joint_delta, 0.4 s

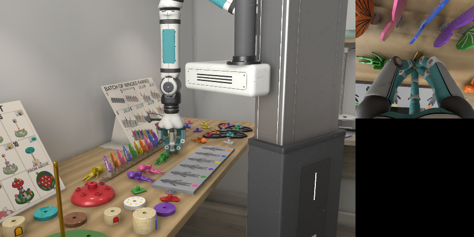R joints -22 49 130 -21 1 149, 377 127 20, 1 -1 -100, -28 -96 0, 7, tips 0 -13 146, 14 -4 145, 6 10 145, -5 8 144, -10 -4 144. Torso joints 765. Base. Camera -652 801 407, 81 -55 -21, -57 -82 -2

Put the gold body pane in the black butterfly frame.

R520456521700523237493t500510495i486503492m494489493r507490492l511505493 B500500500
